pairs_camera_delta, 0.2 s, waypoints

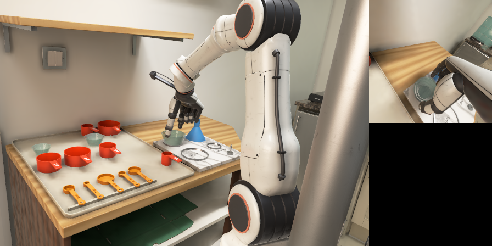R -39 21 1141, -28 89 36, 38 -24 89, 63, tips 21 9 177, 21 124 178, 9 62 105, -14 58 93, -31 56 83. Base. Camera 1328, 9 -95 -30

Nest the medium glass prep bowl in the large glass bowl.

position x=+0 y=-7 z=-2 thumb thumb_x=+0 thumb_y=+1 thumb_z=+0 index index_x=+0 index_y=+0 index_z=+0 middle middle_x=+0 middle_y=+0 middle_z=+0 ring ring_x=+0 ring_y=+0 ring_z=+1 little little_x=+1 little_y=+0 little_z=+0
